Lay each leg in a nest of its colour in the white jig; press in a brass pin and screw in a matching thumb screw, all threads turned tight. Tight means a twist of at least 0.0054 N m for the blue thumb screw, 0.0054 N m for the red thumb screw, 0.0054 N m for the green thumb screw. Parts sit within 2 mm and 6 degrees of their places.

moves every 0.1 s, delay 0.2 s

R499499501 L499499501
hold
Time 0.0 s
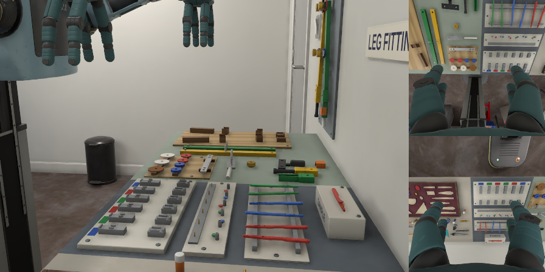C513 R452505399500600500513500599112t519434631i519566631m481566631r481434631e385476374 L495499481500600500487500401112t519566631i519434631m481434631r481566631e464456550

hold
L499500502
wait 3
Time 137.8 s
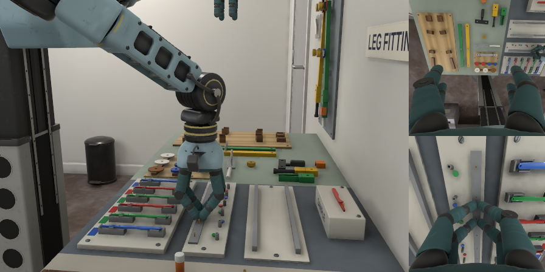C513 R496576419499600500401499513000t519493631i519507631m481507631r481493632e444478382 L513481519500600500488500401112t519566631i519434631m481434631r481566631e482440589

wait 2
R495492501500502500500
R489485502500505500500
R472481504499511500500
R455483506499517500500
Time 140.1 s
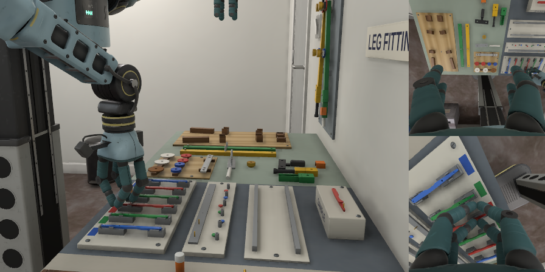C513 R458573424499600500421499561000t519493630i519507631m481507631r481493632e420475374 L513481519500600500488500401112t519566631i519434631m481434631r481566631e482440589

R498500502
R497500502
hold
hold
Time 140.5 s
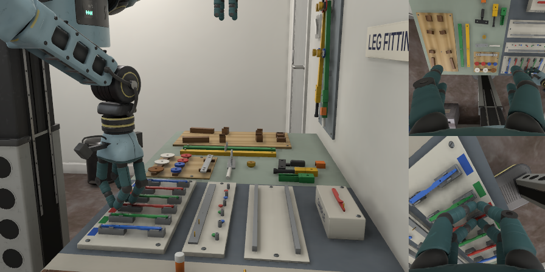C513 R458573424499600500421499561000t519493630i519507631m481507631r481493632e420475374 L513481519500600500488500401112t519566631i519434631m481434631r481566631e482440589

R498500502
R498500502499499500500
R498500501499493500500
R499499500500486500500
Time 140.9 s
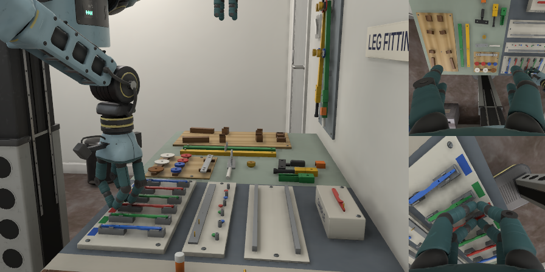C513 R457573425499600500421499561000t519493630i519507631m481507631r481493632e420475374 L513481519500600500488500401112t519566631i519434631m481434631r481566631e482440589

R500499499500481500500
R500500499500479500500
R500500499500478500500
R500500499500478500500
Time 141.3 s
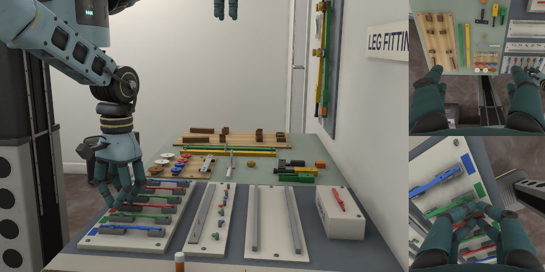C513 R457573424499600500412499548000t519493630i519507631m481507631r481493632e420475374 L513481519500600500488500401112t519566631i519434631m481434631r481566631e482440589

R501500499500478500500
R501500499500479500500e504498500
R500500500500485500500
hold
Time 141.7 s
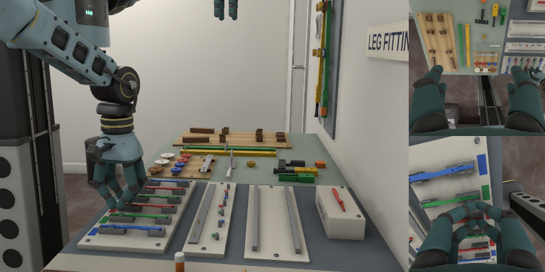C513 R458573424499600500403499523000t519493630i519507631m481507631r481493632e420475374 L513481519500600500488500401112t519566631i519434631m481434631r481566631e482440589

R498499501
hold
R497500501
hold
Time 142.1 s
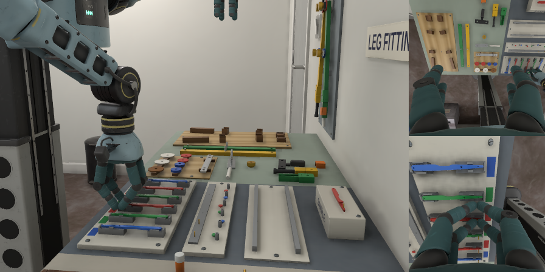C513 R458573424499600500401499514000t519493630i519507631m481507631r481493632e421474374 L513481519500600500488500401112t519566631i519434631m481434631r481566631e482440589

hold
R498499500
hold
R498500501
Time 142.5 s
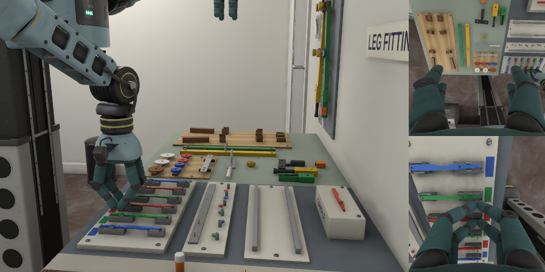C513 R457573424499600500401499514000t519493630i519507631m481507631r481493632e421474374 L513481519500600500488500401112t519566631i519434631m481434631r481566631e482440589

R498500501
hold
R498499501
hold
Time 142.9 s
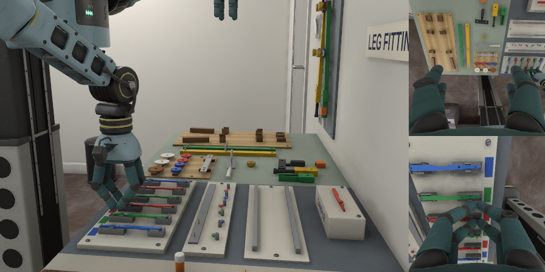C513 R457573424499600500401499514000t519493630i519507631m481507631r481493632e420474374 L513481519500600500488500401112t519566631i519434631m481434631r481566631e482440589

hold
hold
hold
hold
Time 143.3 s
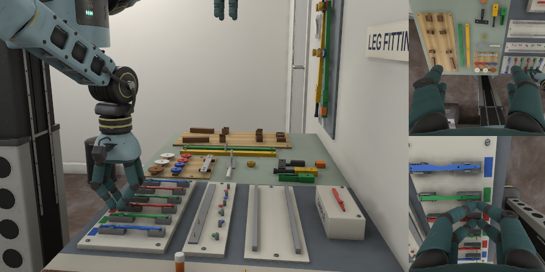C513 R457573424499600500401499514000t519493630i519507631m481507631r481493632e420474374 L513481519500600500488500401112t519566631i519434631m481434631r481566631e482440589

R500500501
hold
hold
R500499500
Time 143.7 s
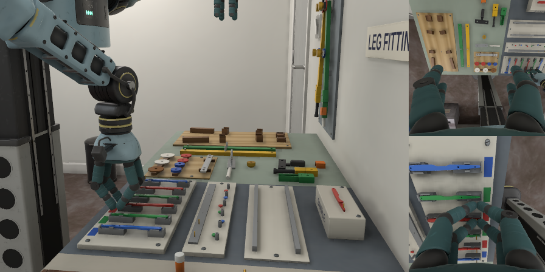C513 R457573424499600500401499514000t519493630i519507631m481507631r481493632e420474374 L513481519500600500488500401112t519566631i519434631m481434631r481566631e482440589

R501499500
hold
hold
hold
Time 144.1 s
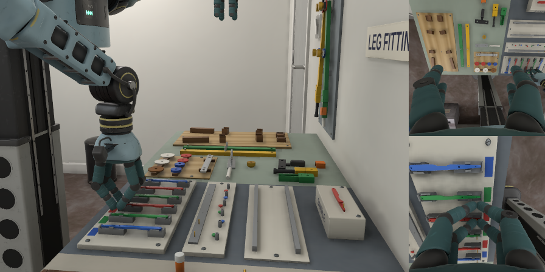C513 R457573424499600500401499514000t519493630i519507631m481507631r481493632e421474374 L513481519500600500488500401112t519566631i519434631m481434631r481566631e482440589

R501500501
hold
hold
hold
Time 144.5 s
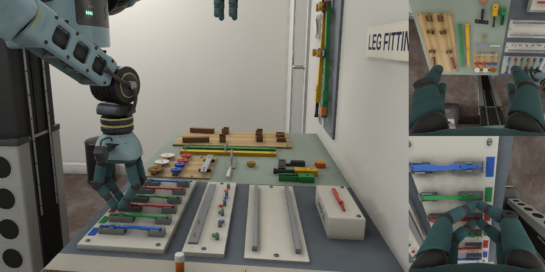C513 R458573424499600500401499514000t519493630i519507631m481507631r481493632e421474374 L513481519500600500488500401112t519566631i519434631m481434631r481566631e482440589

hold
hold
R499499501
R498499501
hold
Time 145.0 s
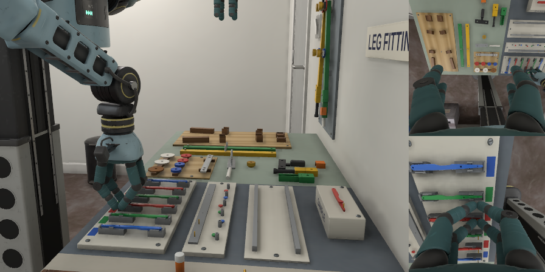C513 R458573424499600500401499514000t519493630i519507631m481507631r481493632e421474374 L513481519500600500488500401112t519566631i519434631m481434631r481566631e482440589

R497499501
hold
R497500501
hold
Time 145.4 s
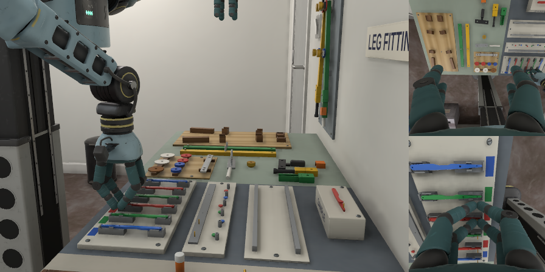C513 R457573424499600500401499514000t519493630i519507631m481507631r481493632e421474374 L513481519500600500488500401112t519566631i519434631m481434631r481566631e482440589

hold
hold
hold
hold
